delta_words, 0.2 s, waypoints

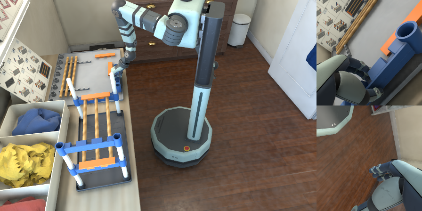R 373 1296 1516, 28 84 46, -96 25 13, 81, tips 13 -10 103, 18 89 104, 3 90 105, -11 90 102. L -267 1000 1156, 0 100 0, 99 0 14, 18, tips 13 -23 104, 19 -54 105, 4 -54 105, -8 -34 51. Base. Camera 1854, 0 74 67, 100 0 0

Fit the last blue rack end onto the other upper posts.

R right 0 tipaway 0 L left 5 up 33 near 10 ccw 3 close 15t503471488i498516494m500516493r500500499 B500500500
